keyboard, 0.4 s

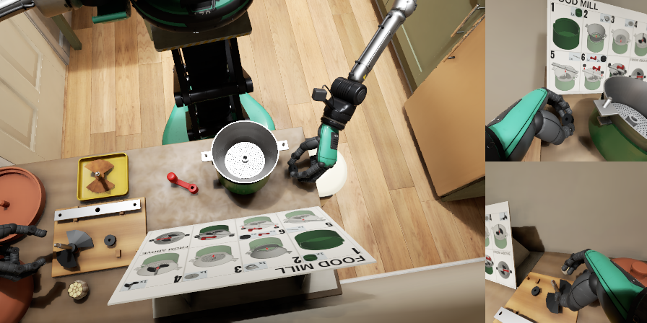R -422 693 72, 72 68 11, 16 0 -99, 44, tips 15 17 125, 24 76 125, 6 76 125, -10 41 66, -21 39 60. L 131 768 277, -67 72 -20, -27 1 96, 17, tips 15 -32 124, 23 -63 125, 5 -64 124, -10 -43 56, -22 -42 51. Base. Camera 800, 0 93 36, 100 0 0

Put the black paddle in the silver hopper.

R> d11 f10 w4 l1 x11 thumb 0 6 0 index 0 -5 0 middle 0 -5 0 L> x15
